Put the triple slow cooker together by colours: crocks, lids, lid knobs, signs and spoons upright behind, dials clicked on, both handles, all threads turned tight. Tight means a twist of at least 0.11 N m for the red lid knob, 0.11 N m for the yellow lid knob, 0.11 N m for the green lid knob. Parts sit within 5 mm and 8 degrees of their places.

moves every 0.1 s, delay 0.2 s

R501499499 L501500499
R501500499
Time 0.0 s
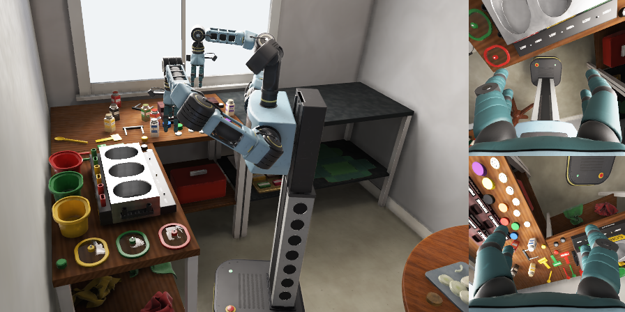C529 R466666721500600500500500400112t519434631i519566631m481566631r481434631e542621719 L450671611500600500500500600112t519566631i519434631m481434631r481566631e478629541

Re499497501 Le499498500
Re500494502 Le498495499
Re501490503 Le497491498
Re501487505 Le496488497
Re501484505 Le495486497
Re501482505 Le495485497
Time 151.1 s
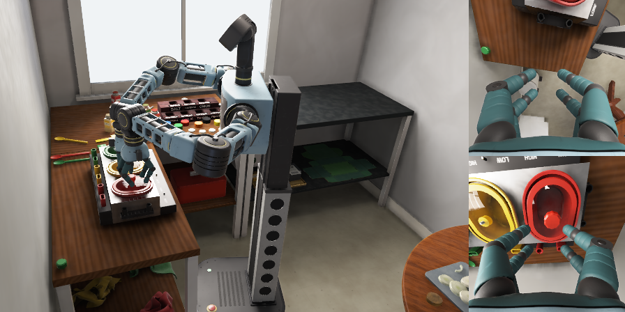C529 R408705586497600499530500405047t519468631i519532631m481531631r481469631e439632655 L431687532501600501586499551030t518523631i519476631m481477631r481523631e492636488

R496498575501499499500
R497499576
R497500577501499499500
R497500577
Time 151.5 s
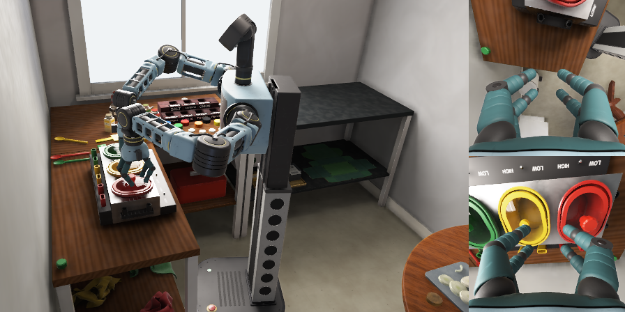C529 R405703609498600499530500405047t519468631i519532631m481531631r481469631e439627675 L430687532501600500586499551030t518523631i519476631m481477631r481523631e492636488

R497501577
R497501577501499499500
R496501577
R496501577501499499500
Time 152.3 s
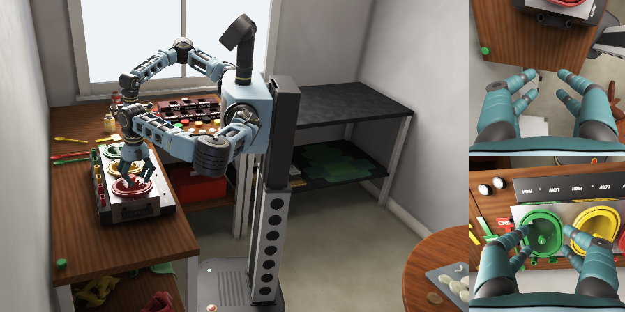C529 R400703654499600499532500405047t519468631i519532631m481531631r481469631e451628707 L430687532501600500586499551030t518523631i519476631m481477631r481523631e492636488

R496501576501498499500e527518529
R497501577e524517524
R497501577
R497502577
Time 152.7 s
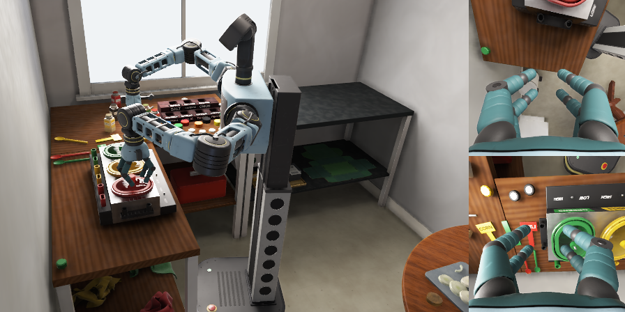C529 R397703681499600499534499406047t519468631i519532631m481531631r481469631e462633721 L430687533501600500586499551030t518523631i519476631m481477631r481523631e492636488

R497505576501499500500
R497511574
R497522570
R497534564
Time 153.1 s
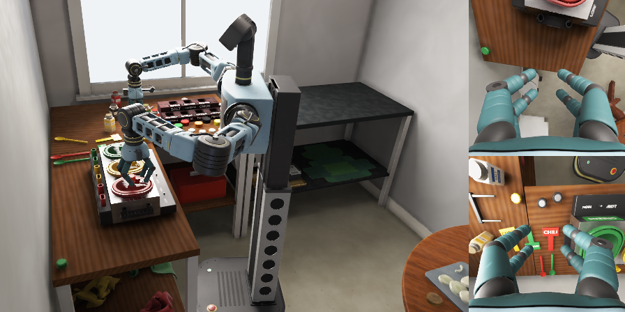C529 R395705705499600499535499406047t519468631i519532631m481531631r481469631e468637726 L430687533501600500586499551030t518523631i519476631m481477631r481523631e492636488

R498547551501499500500
R499554538
R500554524
R501550514
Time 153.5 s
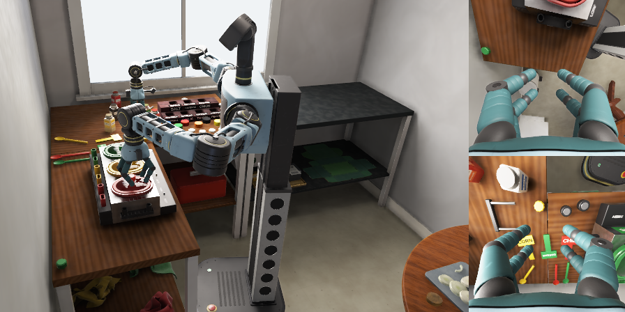C529 R393717722500600499536499407047t519468631i519532631m481531631r481469631e467642726 L430687533501600500586499551030t518523631i519476631m481477631r481523631e492636488

R501539507
R501528503
R501516501501500500500
hold
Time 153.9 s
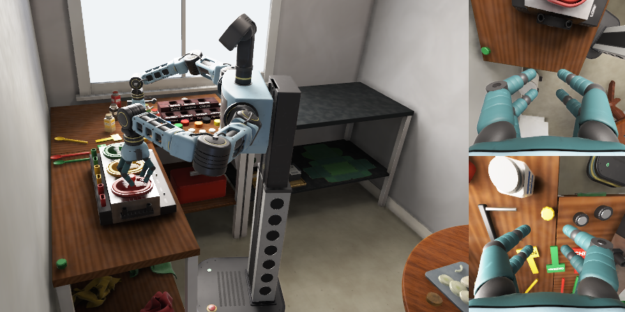C529 R392731726500600499536499407047t519468631i519532631m481531631r481469631e464647724 L430687533501600500586499551030t518523631i519476631m481477631r481523631e492636488

hold
hold
hold
hold
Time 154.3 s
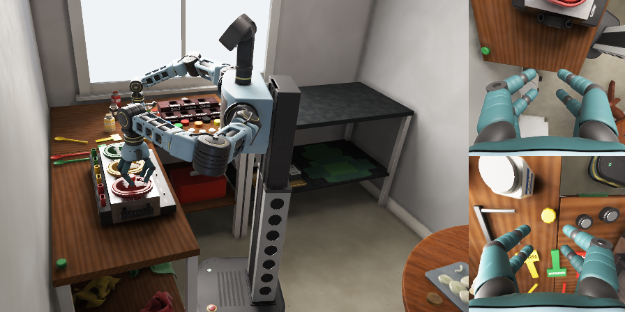C529 R392734726500600500536500407047t519468631i519532631m481531631r481469631e463648723 L430687533501600500586499551030t518523631i519476631m481477631r481523631e492636488

hold
R501499498
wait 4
R502507499t500504499i500494499m500495499r500506499
R502515498t500513497i500481496m500481496r500519495
